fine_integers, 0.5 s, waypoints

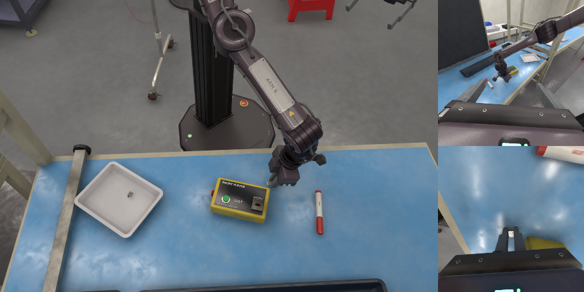R 544 -260 14, -11 -18 -98, 85 -53 0, 11. L 462 75 414, 11 -90 -43, -99 -8 -8, 110. Camera 819 -696 923, -44 35 -83, 61 79 1
54353,-26038,1396,26470,14661,-2802,1080,46197,7490,41361,15829,-15343,10799,11000

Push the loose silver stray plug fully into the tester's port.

54286,-26729,5700,26209,7541,-171,30,46210,7482,41352,15834,-15351,10803,11000
